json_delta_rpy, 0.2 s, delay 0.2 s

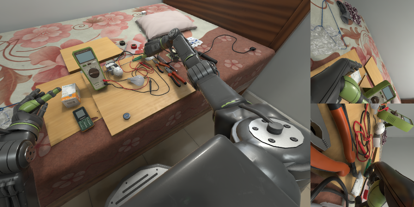R 721 -401 543, 72 -14 -68, 14 99 -5, 36, tips 15 12 112, 15 82 113, 6 44 74, -10 40 66, -22 39 60. L 527 107 673, 67 -74 0, -70 -63 34, 96, tips 15 12 123, 21 -106 124, 4 -106 125, -13 -107 122, -28 -104 102. Camera 85 -42 979, 52 -33 -79, -54 -84 0

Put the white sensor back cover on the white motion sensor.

{"right": {"position": {"x": 0.4, "y": 0.0, "z": -3.3}}}
